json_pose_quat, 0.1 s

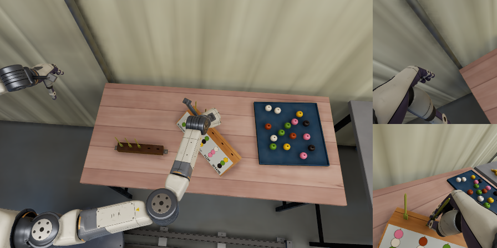R 550 -716 111, 25 19 -95, 52 -85 -3, 0, tips 15 36 125, 17 51 125, 6 44 68, -10 42 60, -22 41 55. L 615 -108 306, 0 0 -100, -100 0 0, 96, tips 15 12 123, 21 -106 124, 4 -106 125, -13 -107 122, -28 -104 102. Base. Camera 56 -646 1151, 41 2 -91, 0 -100 -2
{"right": {"position": [0.550, -0.716, 0.111], "rotation": [0.059, -0.951, -0.265, -0.149], "gripper": 0.000, "thumb": [0.015, 0.036, 0.125], "index": [0.017, 0.051, 0.125], "middle": [0.006, 0.044, 0.068], "ring": [-0.010, 0.042, 0.060], "little": [-0.022, 0.041, 0.055]}, "left": {"position": [0.615, -0.108, 0.306], "rotation": [0.000, 0.707, -0.707, 0.000], "gripper": 0.096, "thumb": [0.015, 0.012, 0.123], "index": [0.021, -0.106, 0.124], "middle": [0.004, -0.106, 0.125], "ring": [-0.013, -0.107, 0.122], "little": [-0.028, -0.104, 0.102]}, "base": [0.000, 0.000, 0.000]}

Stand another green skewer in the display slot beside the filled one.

{"right": {"position": [0.550, -0.716, 0.104], "thumb": [0.017, 0.044, 0.123], "index": [0.017, 0.048, 0.124], "ring": [-0.010, 0.041, 0.060], "little": [-0.021, 0.041, 0.054]}, "left": {"position": [0.616, -0.108, 0.306]}}
